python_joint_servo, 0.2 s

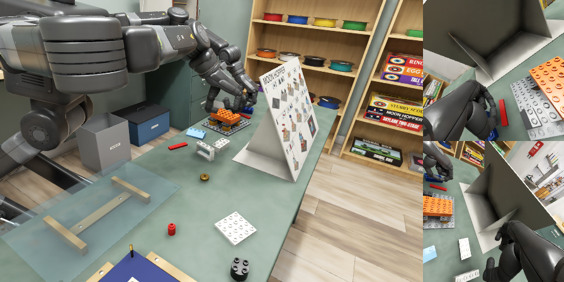R joints 107 42 -95 114 62 -71 67, 532 -101 897, 1 -1 -100, 98 20 0, 24, tips 17 19 106, 16 74 108, 6 43 74, -10 40 66, -22 39 59. L joints 109 44 -117 85 88 -35 18, 636 226 803, 0 0 -100, -90 45 0, 0, tips 17 -40 106, 19 -51 107, 7 -44 68, -10 -41 61, -21 -40 55. Torso joints 189. Base. Camera 492 -760 1173, 1 87 -49, 100 3 8
right.servo_j([1.873, 0.727, -1.651, 1.993, 1.078, -1.243, 1.168])
right.gripper.move(0.024)
right.move_thumb(0.017, 0.019, 0.106)
right.move_index(0.016, 0.074, 0.108)
right.move_middle(0.006, 0.043, 0.074)
right.move_ring(-0.010, 0.040, 0.066)
right.move_little(-0.022, 0.039, 0.059)
left.servo_j([1.908, 0.765, -2.048, 1.478, 1.532, -0.607, 0.322])
left.gripper.move(0.000)
left.move_thumb(0.017, -0.040, 0.106)
left.move_index(0.019, -0.051, 0.107)
left.move_middle(0.007, -0.044, 0.068)
left.move_ring(-0.010, -0.041, 0.061)
left.move_little(-0.021, -0.040, 0.055)
torso.move(0.189)
base.move(0.000, 0.000, 0.000)

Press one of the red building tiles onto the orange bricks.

right.servo_j([1.872, 0.727, -1.651, 1.992, 1.077, -1.242, 1.168])
right.move_thumb(0.016, 0.019, 0.107)
right.move_index(0.016, 0.075, 0.108)
right.move_middle(0.006, 0.043, 0.073)
right.move_ring(-0.010, 0.041, 0.066)
right.move_little(-0.021, 0.039, 0.058)
left.servo_j([1.878, 0.752, -2.074, 1.458, 1.517, -0.561, 0.330])
left.move_thumb(0.017, -0.042, 0.105)
left.move_index(0.019, -0.049, 0.106)
left.move_ring(-0.010, -0.041, 0.062)
